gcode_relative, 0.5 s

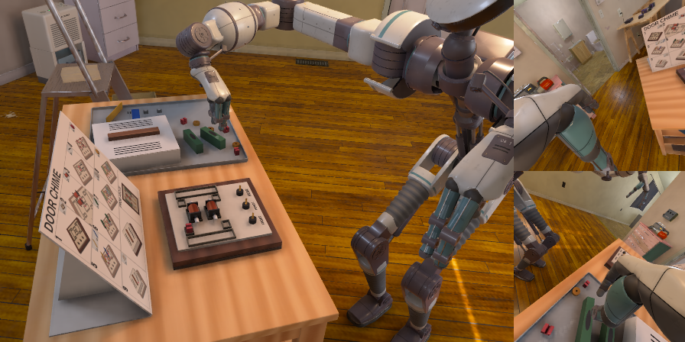R 510 -502 90, 0 0 -100, 16 99 0, 11, tips 21 36 153, 23 80 155, 9 55 93. L 617 291 294, 0 0 -100, -100 -9 0, 119, tips 22 14 152, 30 -130 154, 6 -130 154. Base. Camera 1180 470 732, -54 -62 -57, -78 63 5

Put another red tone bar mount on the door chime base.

T1 G91 G1 X-49.4 Y-52.6 Z-26.5 A0.3 B-0.2 C2.4 S11.0
